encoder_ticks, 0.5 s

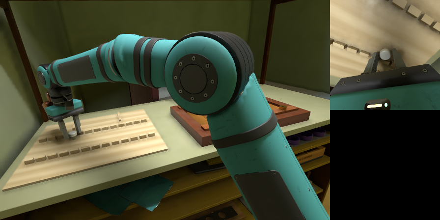R joints -53 25 73 0 81 0, 573 678 37, 1 0 -100, -80 60 0, 40. Base. Camera -43 322 346, 93 -2 -37, -4 -100 -7
1445,2337,2875,2045,2975,2048,40,0,0,2048

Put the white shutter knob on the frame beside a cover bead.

1445,2340,2870,2045,2983,2048,0,0,0,2048
